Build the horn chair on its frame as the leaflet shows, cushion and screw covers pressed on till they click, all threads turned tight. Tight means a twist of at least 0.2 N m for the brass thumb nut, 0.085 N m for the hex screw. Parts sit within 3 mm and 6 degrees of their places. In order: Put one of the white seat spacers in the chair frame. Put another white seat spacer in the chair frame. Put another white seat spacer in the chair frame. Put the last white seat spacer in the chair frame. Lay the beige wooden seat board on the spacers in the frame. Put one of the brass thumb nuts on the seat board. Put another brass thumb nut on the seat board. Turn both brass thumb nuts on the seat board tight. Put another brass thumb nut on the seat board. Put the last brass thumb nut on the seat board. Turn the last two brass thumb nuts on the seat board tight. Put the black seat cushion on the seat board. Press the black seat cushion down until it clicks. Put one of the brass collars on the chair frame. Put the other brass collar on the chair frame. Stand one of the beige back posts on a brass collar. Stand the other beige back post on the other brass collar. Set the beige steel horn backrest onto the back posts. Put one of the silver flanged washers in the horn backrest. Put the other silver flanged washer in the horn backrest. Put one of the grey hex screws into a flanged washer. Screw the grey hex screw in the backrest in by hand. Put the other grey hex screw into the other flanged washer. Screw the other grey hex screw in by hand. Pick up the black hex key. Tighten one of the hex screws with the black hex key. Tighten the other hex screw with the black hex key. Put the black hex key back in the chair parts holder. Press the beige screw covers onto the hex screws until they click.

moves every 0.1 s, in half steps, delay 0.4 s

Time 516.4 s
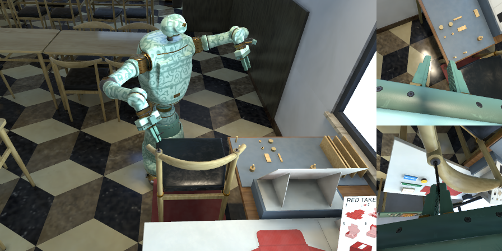C541 R479714471544581461567499575005e408688545 L603692614542587472446499416032e601669694

hold
hold
hold
hold
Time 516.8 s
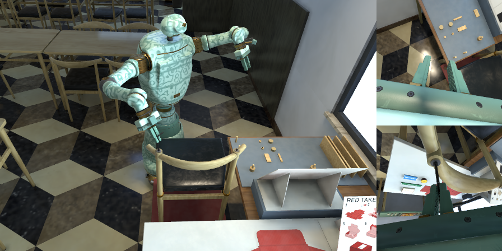C541 R479714471544581461567499575005e408688545 L603692614542587472446499416032e601669694

R498500500500516500500
R498498500500530500500
R498498500500534500500
R500498500500536500500
R500498502500536500500
R498498502500536500500
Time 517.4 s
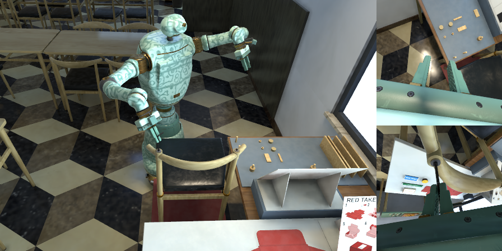C541 R479714471541581458572499569005e408688545 L603692614542587472446499416032e601669694

R498498502502534500500
R500498500502534500500
R500498500500536500500
R498498502498536502500
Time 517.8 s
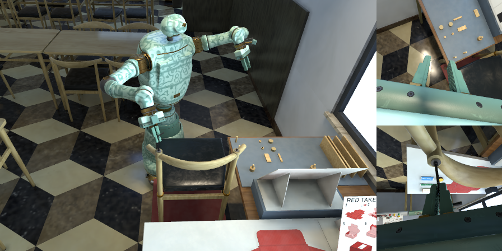C541 R479714471528581448588500547005e410687544 L603692614542587472446499416032e601669694

R498500502500536500500
R498500502500536500500
R498500502500536500500
R498500502502536500500e537482493
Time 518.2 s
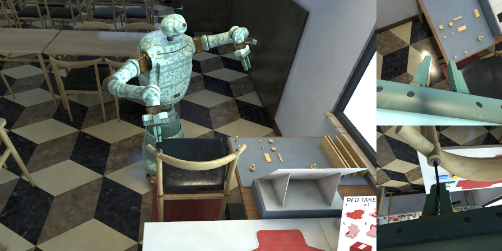C541 R479714471513581443597500522004e415685543 L603692614542587472446499416032e601669694

R497500504502538502500
R497500504500538502500
R497500504500536500500
R497500504502536500500
